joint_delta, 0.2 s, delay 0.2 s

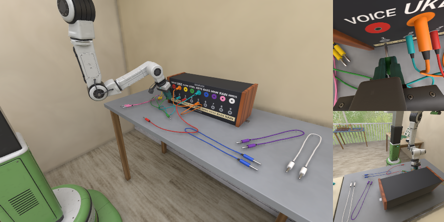R joints -103 9 122 117 0 -84 -18, 735 -139 916, 48 -3 -87, -6 -100 1, 12. Torso joints 601. Base. Camera 4 -770 1289, 67 60 -45, 66 -75 -3

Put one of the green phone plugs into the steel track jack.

R501474477483508505530488 B500500500
